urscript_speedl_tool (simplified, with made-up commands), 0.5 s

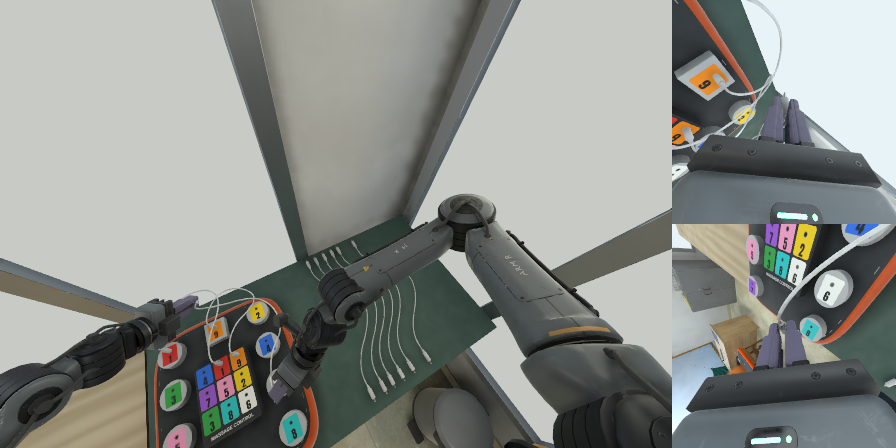R -126 616 -16, -50 71 -49, 38 69 62, 10. L -391 616 173, 18 72 67, 0 -69 73, 10. Base. Camera 1670, 0 82 57, 100 0 0

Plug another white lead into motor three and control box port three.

right: speedl(in_tool([0.089, -0.105, 0.121, -0.46, 0.63, -0.70]), a=5)
right: rq_move(255)
left: speedl(in_tool([0.104, -0.154, -0.167, 0.27, -0.25, -1.12]), a=5)
left: rq_move(255)
set_base([0.000, 0.000, 0.000])
